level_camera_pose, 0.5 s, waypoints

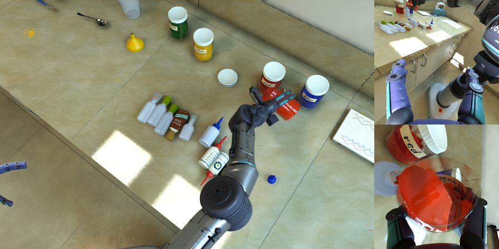R 227 758 410, 69 46 55, 50 -86 9, 49, tips 0 -29 95, 8 30 96, -8 33 97. L -445 717 177, 94 33 -7, 0 -20 -98, 83, tips 0 50 96, 8 -49 97, -8 -49 97. Camera 840, -4 91 41, 100 4 0
R557690352569546555550414509049t500500500i500500500m500500500 L389679294594533493500480402083t500500500i500500500m500500500

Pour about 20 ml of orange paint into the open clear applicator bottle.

R557689352568547556552415508034t500541478i500461485m500461487
